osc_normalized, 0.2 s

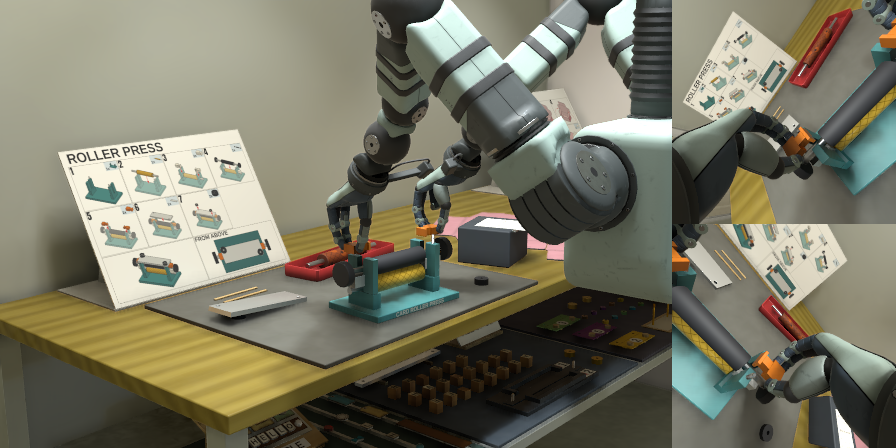R 481 -92 131, 0 0 -100, 100 -9 0, 19, tips 13 23 104, 20 55 105, 5 55 105, -9 36 47. L 503 99 132, -1 0 -100, -99 13 1, 19, tips 13 -24 104, 20 -56 105, 6 -55 105, -8 -36 47. Base. Camera -460 1219 493, 65 -73 -22, -75 -66 -2

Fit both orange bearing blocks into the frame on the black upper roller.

[0.001, -0.001, -0.037, 0.000, 0.000, 0.000, 0.89, 0.000, 0.000, 0.000, 0.000, 0.000, 0.000, 0.000, 0.000, 0.000, 0.000, 0.000, 0.000, 0.002, 0.002, -0.040, 0.000, 0.000, 0.000, 0.89, 0.000, 0.000, 0.000, 0.000, 0.000, 0.000, 0.000, 0.000, 0.000, 0.000, 0.000, 0.000, 0.000, 0.000, 0.000]
